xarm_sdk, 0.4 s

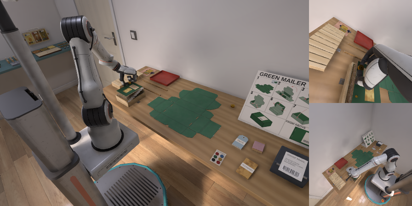R 497 313 87, 0 1 -100, 97 -24 0, 6, tips 25 46 154, 26 86 156, 9 61 95, -14 58 84, -30 58 76. Base. Camera -175 -634 749, 55 58 -60, 67 -74 -10
arm.set_servo_cartesian([496.6, 312.5, 87.4, 180.0, -0.7, 75.9])
arm.set_gripper_position(36)
arm.move_thumb(24.6, 46.4, 154.3)
arm.move_index(25.6, 86.0, 155.6)
arm.move_middle(9.1, 61.0, 94.6)
arm.move_ring(-13.6, 57.9, 83.8)
arm.move_little(-30.3, 57.7, 76.0)
base.move(0.0, 0.0, 0.0)

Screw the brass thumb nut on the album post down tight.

arm.set_servo_cartesian([493.8, 313.3, 88.1, 179.9, -0.6, 29.2])
arm.set_gripper_position(0)
arm.move_thumb(24.5, 52.1, 151.9)
arm.move_index(26.0, 81.8, 153.9)
arm.move_middle(9.1, 62.2, 89.5)
arm.move_ring(-14.7, 60.2, 80.1)
arm.move_little(-30.3, 58.7, 73.0)
base.move(0.0, -0.1, 0.0)
